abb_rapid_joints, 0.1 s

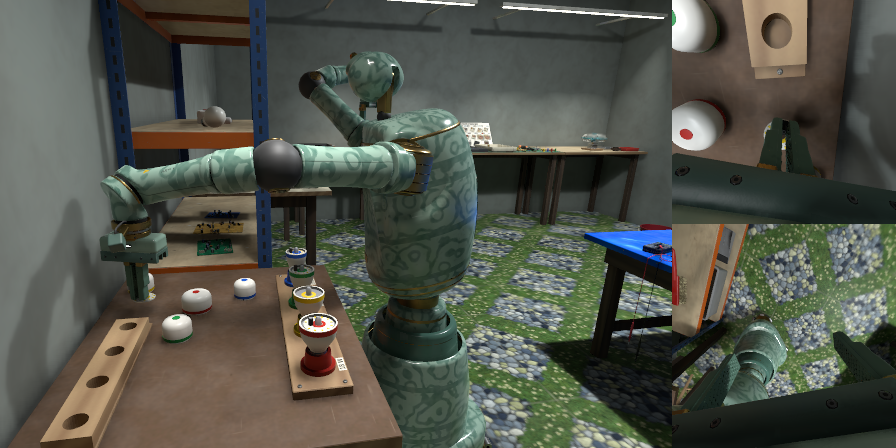R joints 143 19 45 112 1 124 30, 92 -520 336, 0 1 -100, -68 -73 -1, 110. L joints 113 37 -115 55 135 -92 125, 657 361 46, 1 0 -100, 99 -13 1, 6. Torso joints 206. Base. Camera 303 1147 411, -4 -96 -27, -100 4 2
T_ROB_R: MoveAbsJ [143.1,18.8,45.1,112.1,1.4,123.6,30.4], vmax, fine, tool0;
T_ROB_R: g_MoveTo 110.0;
T_ROB_L: MoveAbsJ [112.7,36.6,-115.3,54.9,134.7,-92.1,124.7], vmax, fine, tool0;
T_ROB_L: g_MoveTo 6.5;
Set_torso [205.8];
Set_base [0.0,0.0,0.0];

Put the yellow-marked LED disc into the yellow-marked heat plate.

T_ROB_L: MoveAbsJ [119.1,45.5,-117.6,70.4,133.0,-92.5,122.2], vmax, fine, tool0;
